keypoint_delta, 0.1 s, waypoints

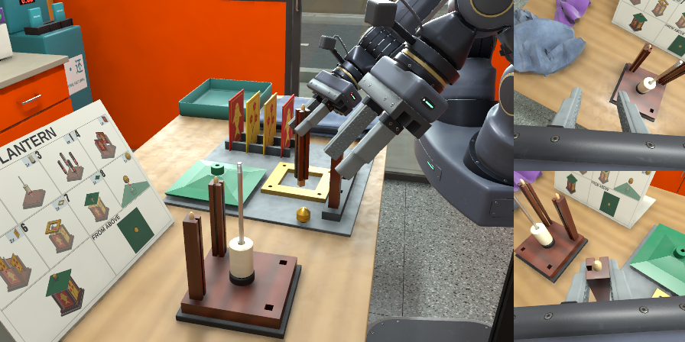R 79 357 907, -72 62 -30, -38 1 92, 21. L 98 247 527, -64 77 -8, -12 0 99, 44. Base. Camera 582, 0 45 89, 100 1 0

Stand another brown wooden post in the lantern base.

R485491385473499563499498548 L500500500500500499500501499 B500500500
